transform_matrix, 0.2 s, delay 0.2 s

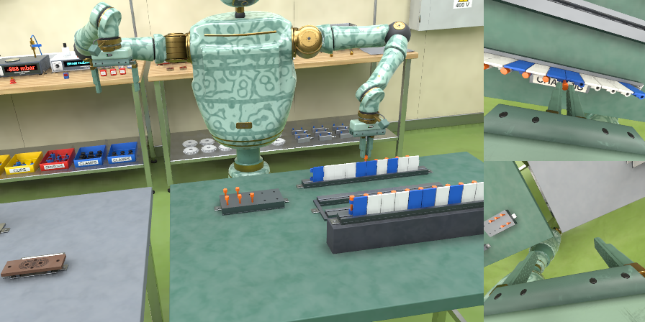R 382 -370 1240, 0 0 -100, 0 -100 0, 110. L 272 423 944, 3 -2 -100, 19 -98 3, 10. Camera 1748 113 1590, -91 -7 -41, -6 100 -6
right matrix: 1.000 -0.001 -0.002 0.382 -0.001 -1.000 0.001 -0.370 -0.002 -0.001 -1.000 1.240; gripper: 0.110
left matrix: 0.980 0.195 0.029 0.272 0.196 -0.980 -0.022 0.423 0.024 0.027 -0.999 0.944; gripper: 0.010

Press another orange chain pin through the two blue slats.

right matrix: 1.000 -0.003 -0.003 0.383 -0.003 -1.000 0.001 -0.370 -0.003 -0.001 -1.000 1.240
left matrix: 0.981 0.195 0.028 0.271 0.195 -0.981 -0.021 0.423 0.023 0.026 -0.999 0.914; gripper: 0.000
